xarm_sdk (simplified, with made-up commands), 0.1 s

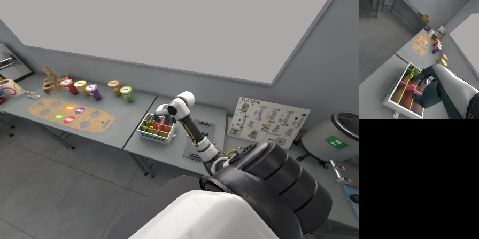R 460 -216 199, 9 3 -100, 80 60 9, 29, tips 15 25 124, 23 68 125, 7 69 126, -10 40 66, -22 39 59. Base. Head -35 50. Camera 54 -48 742, 52 -36 -77, -57 -82 0
arm.set_servo_cartesian([460.0, -216.0, 198.8, 174.7, 1.8, 126.8])
arm.set_gripper_position(254)
arm.move_thumb(14.9, 24.8, 124.3)
arm.move_index(23.4, 68.2, 125.1)
arm.move_middle(6.6, 68.8, 125.6)
arm.move_ring(-9.6, 40.0, 65.5)
arm.move_little(-21.6, 39.0, 59.1)
base.move(0.0, 0.0, 0.0)
head.move(-35.1, 50.4)

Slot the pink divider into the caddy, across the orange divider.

finish()
